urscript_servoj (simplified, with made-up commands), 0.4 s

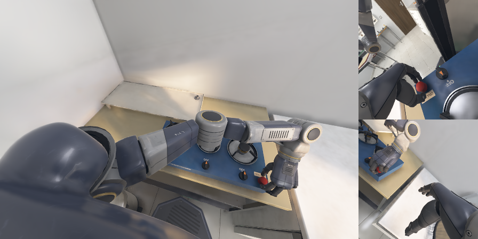R joints 98 57 -41 107 83 -108 -27, 318 -452 225, 0 0 -100, 94 34 0, 96, tips 15 -12 123, 21 106 124, 4 106 125, -13 107 122, -28 104 102. L joints -35 79 -75 23 105 -100 -111, 366 -212 85, 1 1 -100, 99 17 1, 34, tips 15 -22 124, 24 -71 125, 6 -71 125, -10 -41 61, -22 -39 56. Torso joints 634. Base. Head 28 50. Camera 100 31 611, 57 30 -77, 47 -88 0
right: servoj([1.7079, 0.9988, -0.7240, 1.8654, 1.4503, -1.8847, -0.4671])
right: rq_move(0)
right: set_thumb([0.015, -0.012, 0.123])
right: set_index([0.021, 0.106, 0.124])
right: set_middle([0.004, 0.106, 0.125])
right: set_ring([-0.013, 0.107, 0.122])
right: set_little([-0.028, 0.104, 0.102])
left: servoj([-0.6127, 1.3787, -1.3086, 0.4023, 1.8403, -1.7439, -1.9428])
left: rq_move(165)
left: set_thumb([0.015, -0.022, 0.124])
left: set_index([0.024, -0.071, 0.125])
left: set_middle([0.006, -0.071, 0.125])
left: set_ring([-0.010, -0.041, 0.061])
left: set_little([-0.022, -0.039, 0.056])
set_torso([0.634])
set_base([0.000, 0.000, 0.0000])
set_head([0.4901, 0.8733])

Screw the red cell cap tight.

right: servoj([1.7094, 0.9975, -0.7238, 1.8645, 1.4503, -1.8849, -0.4696])
left: servoj([-0.2528, 1.2572, -1.3309, 1.0130, 1.7420, -1.2794, -1.1086])
left: rq_move(162)
left: set_thumb([0.016, -0.022, 0.124])
left: set_ring([-0.010, -0.040, 0.065])
left: set_little([-0.021, -0.039, 0.058])
set_base([0.000, 0.000, 0.0002])
set_head([0.4871, 0.8729])
